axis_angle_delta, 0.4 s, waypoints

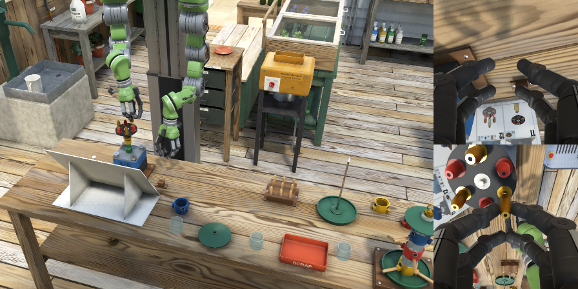R 485 59 299, 0 20 -98, -100 -1 0, 10, tips 18 -13 146, 18 13 147, -18 6 144, -18 -6 144. L 454 183 101, 21 -6 -97, 26 97 0, 24, tips 18 20 147, 18 -20 146, -18 -20 146, -18 20 147. Base. Camera 1894 823 1270, -78 -22 -58, -28 96 1

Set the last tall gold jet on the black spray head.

right position: 0.1 0.1 -0.4; rotation: -0.06 0.08 -1.00 0.5; gripper: 0.0; thumb: 0.0 0.9 -0.3; index: 0.0 -1.3 -0.5; middle: 0.0 -0.6 -0.2; ring: 0.0 0.5 -0.2
left position: 0.0 0.0 0.0; rotation: 0.98 -0.22 0.00 0.1; gripper: 2.4; thumb: 0.0 0.0 0.0; index: 0.0 0.0 0.0; middle: 0.0 0.0 0.0; ring: 0.0 0.0 0.0
base: 0.0 0.0 0.0
